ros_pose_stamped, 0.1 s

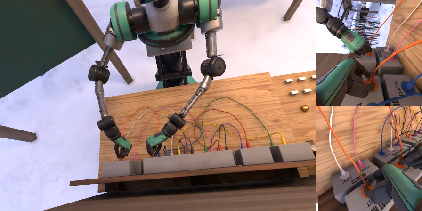R 660 -323 164, 73 -41 -54, 1 80 -60, 0, tips 16 37 123, 16 58 125, 7 45 63, -10 43 56, -22 42 51. L 666 -149 163, 75 -23 -62, 7 96 -27, 0, tips 16 -36 124, 16 -58 125, 7 -45 63, -10 -43 56, -22 -42 51. Base. Camera 750 26 1021, -37 -14 -92, 8 98 -18
right_pose: {position: {x: 0.6604, y: -0.3226, z: 0.1640}, orientation: {x: -0.120, y: 0.870, z: -0.290, w: 0.380}}
right_gripper: {position: 0.0000}
right_thumb: {thumb_x: 0.0157, thumb_y: 0.0367, thumb_z: 0.1234}
right_index: {index_x: 0.0161, index_y: 0.0579, index_z: 0.1245}
right_middle: {middle_x: 0.0066, middle_y: 0.0445, middle_z: 0.0631}
right_ring: {ring_x: -0.0099, ring_y: 0.0429, ring_z: 0.0560}
right_little: {little_x: -0.0222, little_y: 0.0420, little_z: 0.0513}
left_pose: {position: {x: 0.6660, y: -0.1487, z: 0.1632}, orientation: {x: -0.023, y: 0.898, z: -0.140, w: 0.416}}
left_gripper: {position: 0.0004}
left_thumb: {thumb_x: 0.0162, thumb_y: -0.0364, thumb_z: 0.1236}
left_index: {index_x: 0.0158, index_y: -0.0584, index_z: 0.1250}
left_middle: {middle_x: 0.0067, middle_y: -0.0452, middle_z: 0.0633}
left_ring: {ring_x: -0.0099, ring_y: -0.0427, ring_z: 0.0561}
left_little: {little_x: -0.0220, little_y: -0.0421, little_z: 0.0512}
base: {forward: 0.0000, left: 0.0000, turn_left: 0.000}

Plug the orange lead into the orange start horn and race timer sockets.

right_pose: {position: {x: 0.6714, y: -0.3249, z: 0.1641}, orientation: {x: -0.121, y: 0.869, z: -0.291, w: 0.381}}
right_thumb: {thumb_x: 0.0195, thumb_y: 0.0702, thumb_z: 0.1061}
right_index: {index_x: 0.0230, index_y: 0.0240, index_z: 0.1056}
right_middle: {middle_x: 0.0066, middle_y: 0.0446, middle_z: 0.0633}
right_ring: {ring_x: -0.0100, ring_y: 0.0431, ring_z: 0.0558}
right_little: {little_x: -0.0218, little_y: 0.0419, little_z: 0.0515}
left_pose: {position: {x: 0.6782, y: -0.1461, z: 0.1618}, orientation: {x: -0.023, y: 0.896, z: -0.139, w: 0.420}}
left_gripper: {position: 0.0000}
left_thumb: {thumb_x: 0.0182, thumb_y: -0.0700, thumb_z: 0.1061}
left_index: {index_x: 0.0228, index_y: -0.0244, index_z: 0.1055}
left_middle: {middle_x: 0.0067, middle_y: -0.0452, middle_z: 0.0623}
left_ring: {ring_x: -0.0099, ring_y: -0.0428, ring_z: 0.0557}
left_little: {little_x: -0.0217, little_y: -0.0422, little_z: 0.0514}
